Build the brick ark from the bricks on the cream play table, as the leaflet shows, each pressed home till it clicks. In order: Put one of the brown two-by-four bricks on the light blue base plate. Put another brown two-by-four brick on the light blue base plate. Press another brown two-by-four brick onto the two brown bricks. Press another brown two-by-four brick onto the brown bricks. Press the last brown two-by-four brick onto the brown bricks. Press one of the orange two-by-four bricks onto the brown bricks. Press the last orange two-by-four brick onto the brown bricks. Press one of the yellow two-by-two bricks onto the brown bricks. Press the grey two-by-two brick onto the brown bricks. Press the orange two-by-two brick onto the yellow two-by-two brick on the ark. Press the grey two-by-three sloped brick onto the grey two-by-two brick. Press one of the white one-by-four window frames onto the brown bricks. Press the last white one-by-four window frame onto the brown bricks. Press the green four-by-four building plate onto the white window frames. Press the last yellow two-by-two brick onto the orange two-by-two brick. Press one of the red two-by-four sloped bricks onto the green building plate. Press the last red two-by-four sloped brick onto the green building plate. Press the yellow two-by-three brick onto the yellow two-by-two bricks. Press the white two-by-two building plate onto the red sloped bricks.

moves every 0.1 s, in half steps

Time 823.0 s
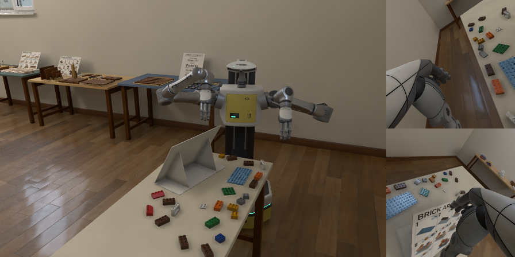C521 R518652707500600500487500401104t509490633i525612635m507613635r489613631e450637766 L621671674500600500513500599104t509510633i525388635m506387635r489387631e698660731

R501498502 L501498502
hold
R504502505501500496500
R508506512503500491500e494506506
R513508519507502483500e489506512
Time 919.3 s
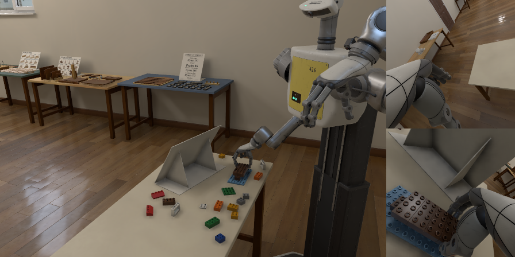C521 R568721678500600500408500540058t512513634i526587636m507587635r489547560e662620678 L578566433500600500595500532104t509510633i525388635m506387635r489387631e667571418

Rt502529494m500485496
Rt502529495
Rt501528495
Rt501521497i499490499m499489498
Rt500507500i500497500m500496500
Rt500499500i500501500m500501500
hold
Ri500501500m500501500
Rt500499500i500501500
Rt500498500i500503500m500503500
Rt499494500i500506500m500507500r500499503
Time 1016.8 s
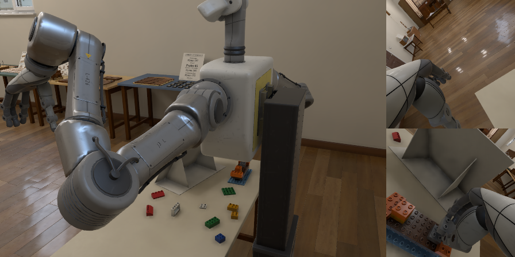C521 R567705677500600500408501540026t515530633i525572635m506572635r488546560e620601611 L404566431500600500592500460104t509510633i525388635m506387635r489387631e460571359

R501498497t502529489
Rt502529489
Rt502530489
R501500497501498502500t501530489
R503502497501496502500t501529489
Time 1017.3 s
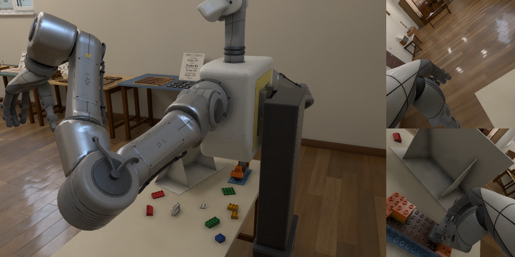C521 R567705677500600500408500539026t515530633i525572635m506572635r488546560e620601610 L404566431500600500592500460104t509510633i525388635m506387635r489387631e460571359

R503512495501496502500t501529489
R503526497t501529489
R501530497t501529489
R500520500t501530489
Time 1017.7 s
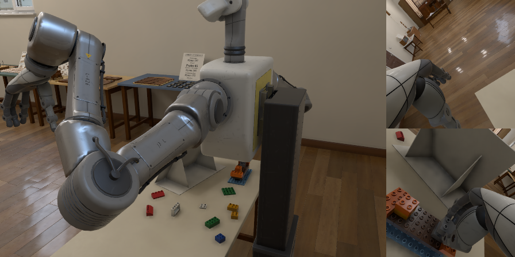C521 R567710676499600500407499538026t515530633i525572635m506571635r488546560e618606609 L404566431500600500592500460104t509510633i525388635m506387635r489387631e460571359

R502510499t501530489
R499506498t501530489
R499506498t501529489
Rt501529489
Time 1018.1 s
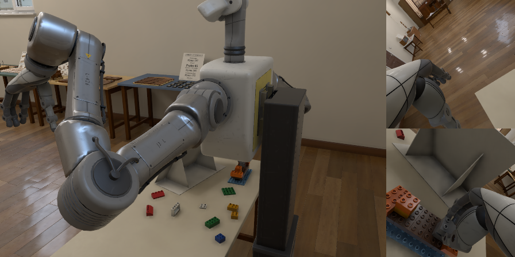C521 R567711676499600500407499538026t515530633i525571635m506571635r488546560e617608609 L404566431500600500592500460104t509510633i525388635m506387635r489387631e460571359

R502502499t501529489
Rt501530489
Rt501530489
R502500499t501530489i498484495
R504496499t501530489
Rt501530489
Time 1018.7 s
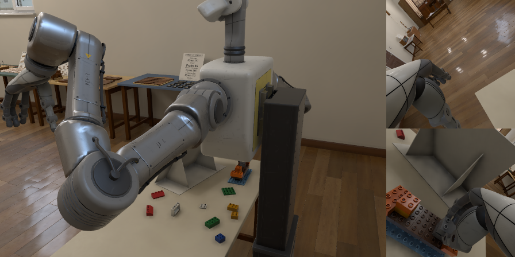C521 R568711676499600500407499538026t515530633i525571635m506571635r488546560e617607609 L404566431500600500592500460104t509510633i525388635m506387635r489387631e460571359

R503500501t501530489 L502498499
R500506500t501530489
R500510500t501530489
R502512499498500501500t501530489
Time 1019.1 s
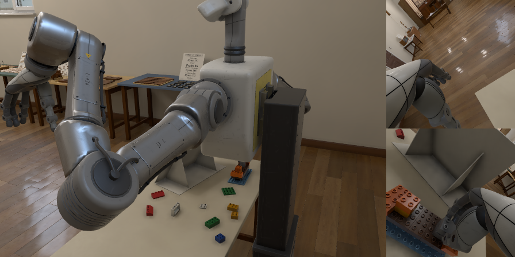C521 R568712677499600500407499538025t515530633i525571635m506571635r488546560e617608609 L404566431500600500592500460104t509510633i525388635m506387635r489387631e460571359

R502518499494500502500t501530489
R502520499494500502500t501530489
R502516499496500501500t501530489
R502510499500498500500t501531489
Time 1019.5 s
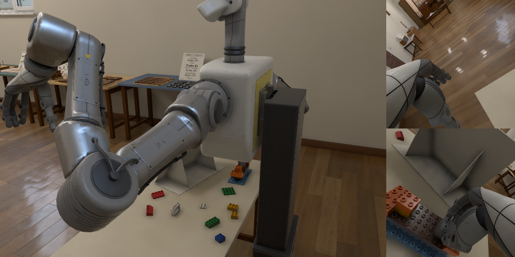C521 R568713677498600498407499538025t515529633i525571635m506571635r488546560e615609610 L404566431500600500592500460104t509510633i525388635m506387635r489387631e460571359

R501504497506498498500t501532488
R501500497506500498500t501532488
Rt501531489m500485494
Rt501531489
Rt500531489
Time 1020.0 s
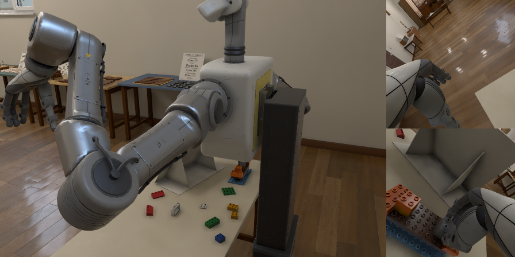C521 R568712677499600500407499538026t515530633i525571635m507571635r488546560e617609609 L404566431500600500592500460104t509510633i525388635m506387635r489387631e460571359

Rt500531489
Rt500530489
R501504497t500530489
R502510499498500501500t500530489
R502520499494500502500t500530489
R502522499494498502500t500531489
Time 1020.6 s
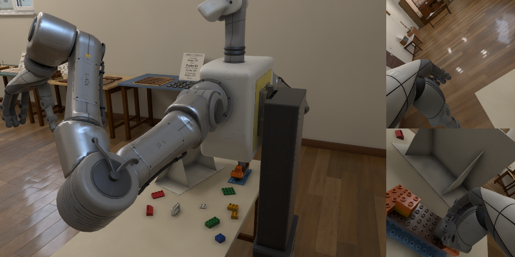C521 R568713677498600498408499538025t515529633i525571635m507571634r488546560e615609609 L404566430500600500592500460104t509510633i525388635m506387635r489387631e460571359

R502522499496498501500t503532488m499485494
R502516499500500500500t503533488m499485494
R501504497503500497500t503533488
R501498497505500496500t503533488
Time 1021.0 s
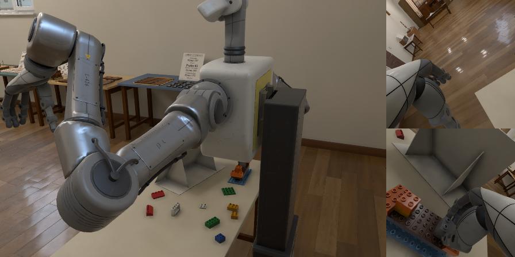C521 R568713677499600500407499538025t515529633i525571635m507571634r488546560e616609610 L404566431500600500592500460104t509510633i525388635m506387635r489387631e460571359

Rt503533488m499484494
Rt503533488
Rt503533488
R501500497t503532488
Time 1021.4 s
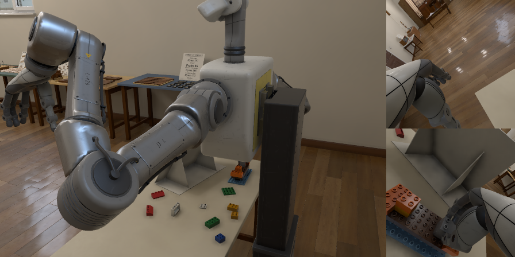C521 R568713677499600501408499538026t515529633i525571635m507571635r488546560e617608609 L404566431500600500592500460104t509510633i525388635m506387635r489387631e460571359

Rt501517495i499492498m499492497
Rt500499500i500499500m500499500
Ri500501500m500501500
hold
Rt500501500i500501500m500501500
Rt500499500i500501500m500501500
Rt499496500i500505500m500505500r500500501
